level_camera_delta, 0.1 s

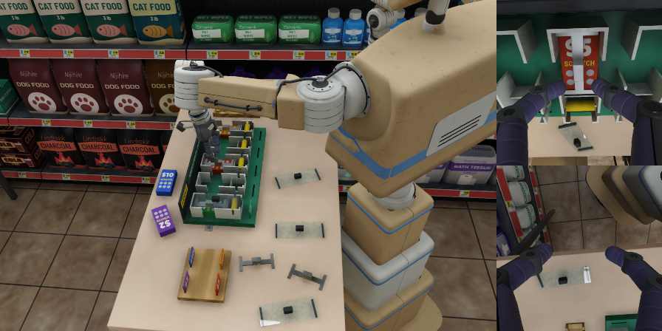R 357 874 1185, 0 100 -1, -24 0 -97, 54, tips 0 -36 146, 0 35 146. L -159 958 970, 19 98 -3, 10 1 99, 25, tips 0 21 146, 0 -21 146. Base. Camera 1051, -4 72 69, 100 6 0

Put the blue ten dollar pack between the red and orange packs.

R500500500500500500501t500500500i500501500 L469461488497466504537t500518500i500481500 B500500500
